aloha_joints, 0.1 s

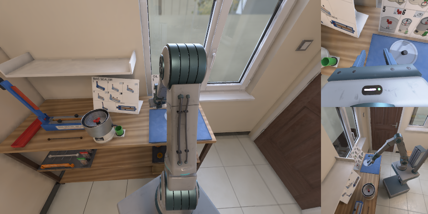R joints 29 19 7 125 98 5 72, 557 -186 1028, 60 -12 -79, -20 -98 0, 53. Torso joints 569. Base. Head -31 43. Camera -6 106 1586, 63 -38 -68, -51 -86 0
[0.512, 0.337, 0.120, 2.176, 1.704, 0.086, 1.250, 0.48, 0.569, 0.000, 0.000, 0.000, -0.538, 0.743]

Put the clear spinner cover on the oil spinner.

[0.391, 0.358, -0.048, 2.193, 2.060, 0.169, 0.911, 0.48, 0.569, 0.000, 0.000, 0.000, -0.537, 0.743]
